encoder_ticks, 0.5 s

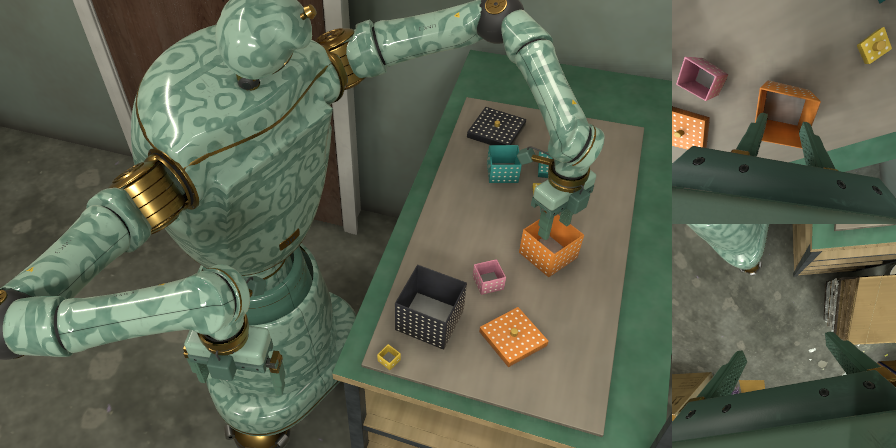R joints 141 74 -112 123 -114 118 -111, 419 -339 190, 0 0 -100, 87 50 0, 110. L joints -51 139 51 84 136 -84 44, 592 299 98, 0 0 -100, 23 97 0, 46. Torso joints 207. Camera 927 -596 1121, -48 46 -74, 74 67 -7
3648,2887,774,3448,749,3386,780,110,1463,3632,2632,3002,3595,1093,2550,46,207

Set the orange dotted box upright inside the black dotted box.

3648,2887,774,3448,749,3386,780,110,1437,3633,2626,3003,3568,1128,2541,46,207
